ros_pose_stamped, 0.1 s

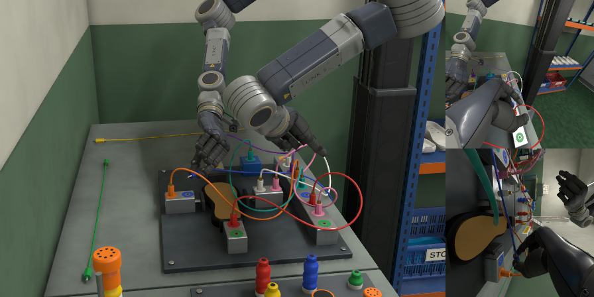R 415 248 100, 60 43 -67, -51 86 10, 2, tips 14 35 124, 16 59 125, 7 45 64, -10 43 57, -22 41 52. L 195 409 211, -72 -2 -70, 0 100 -2, 11, tips 15 -28 124, 15 -65 126, 6 -44 74, -10 -40 66, -21 -39 59. Base. Camera 505 1318 593, -13 -92 -38, -99 14 0
right_pose: {position: {x: 0.4153, y: 0.2480, z: 0.1002}, orientation: {x: -0.222, y: 0.887, z: 0.151, w: 0.377}}
right_gripper: {position: 0.0023}
right_thumb: {thumb_x: 0.0139, thumb_y: 0.0347, thumb_z: 0.1241}
right_index: {index_x: 0.0162, index_y: 0.0587, index_z: 0.1255}
right_middle: {middle_x: 0.0066, middle_y: 0.0452, middle_z: 0.0635}
right_ring: {ring_x: -0.0102, ring_y: 0.0426, ring_z: 0.0570}
right_little: {little_x: -0.0217, little_y: 0.0413, little_z: 0.0515}
left_pose: {position: {x: 0.1946, y: 0.4085, z: 0.2112}, orientation: {x: -0.002, y: -0.921, z: 0.009, w: 0.388}}
left_gripper: {position: 0.0112}
left_thumb: {thumb_x: 0.0154, thumb_y: -0.0283, thumb_z: 0.1244}
left_index: {index_x: 0.0152, index_y: -0.0650, index_z: 0.1257}
left_middle: {middle_x: 0.0063, middle_y: -0.0439, middle_z: 0.0742}
left_ring: {ring_x: -0.0102, ring_y: -0.0399, ring_z: 0.0659}
left_little: {little_x: -0.0211, little_y: -0.0392, little_z: 0.0595}
base: {forward: 0.0000, left: 0.0000, turn_left: 0.000}

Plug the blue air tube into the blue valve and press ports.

right_pose: {position: {x: 0.4100, y: 0.2343, z: 0.1373}, orientation: {x: -0.226, y: 0.863, z: 0.170, w: 0.418}}
right_gripper: {position: 0.0003}
right_thumb: {thumb_x: 0.0156, thumb_y: 0.0433, thumb_z: 0.1220}
right_index: {index_x: 0.0177, index_y: 0.0499, index_z: 0.1225}
right_middle: {middle_x: 0.0066, middle_y: 0.0451, middle_z: 0.0634}
right_ring: {ring_x: -0.0104, ring_y: 0.0427, ring_z: 0.0568}
right_little: {little_x: -0.0212, little_y: 0.0413, little_z: 0.0515}
left_pose: {position: {x: 0.1947, y: 0.4083, z: 0.2113}, orientation: {x: -0.002, y: -0.921, z: 0.009, w: 0.388}}
left_gripper: {position: 0.0107}
left_index: {index_x: 0.0150, index_y: -0.0650, index_z: 0.1257}
left_middle: {middle_x: 0.0062, middle_y: -0.0435, middle_z: 0.0739}
left_ring: {ring_x: -0.0102, ring_y: -0.0399, ring_z: 0.0658}
left_little: {little_x: -0.0211, little_y: -0.0393, little_z: 0.0591}
base: {forward: 0.0001, left: 0.0000, turn_left: 0.000}
